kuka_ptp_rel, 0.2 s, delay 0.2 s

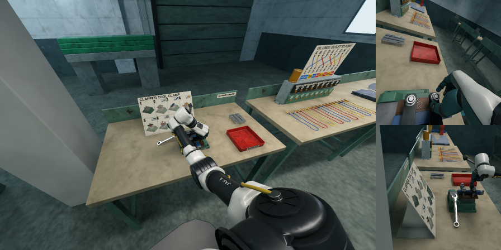R joints 39 10 61 -32 -112 123, 504 -433 994, 18 -17 -97, -70 -71 0, 15, tips 16 26 125, 15 68 126, 6 43 74, -10 40 66, -21 39 60. Torso joints 456. Base. Camera 64 -50 1568, 65 -41 -65, -53 -85 0

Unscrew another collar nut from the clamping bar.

PTP_REL {A1 -0.03, A2 -0.01, A3 -0.06, A4 0.02, A5 0.07, A6 0.06}
GRIP(4.6)
SET_index({index_x 1.0, index_y -1.1, index_z 0.1})
